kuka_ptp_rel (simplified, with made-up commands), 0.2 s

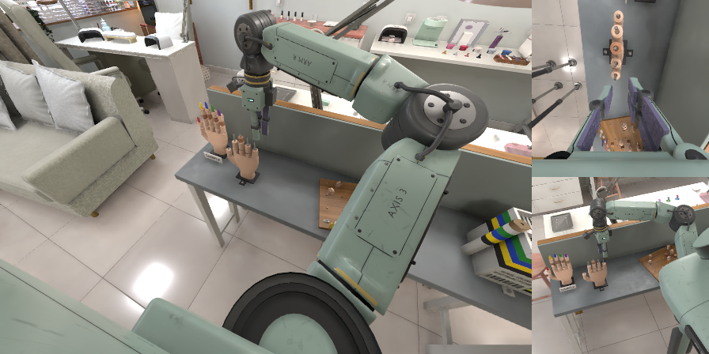R joints 25 112 -79 94 -67 98 -15, 677 221 218, 0 1 -100, 100 -4 0, 25. Torso joints 619. Base. Camera 229 28 566, 62 23 -75, 35 -93 0

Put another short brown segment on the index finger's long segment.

PTP_REL {A1 7.28, A2 -2.57, A3 0.97, A4 4.45, A5 -1.48, A6 -0.11, A7 -7.69}
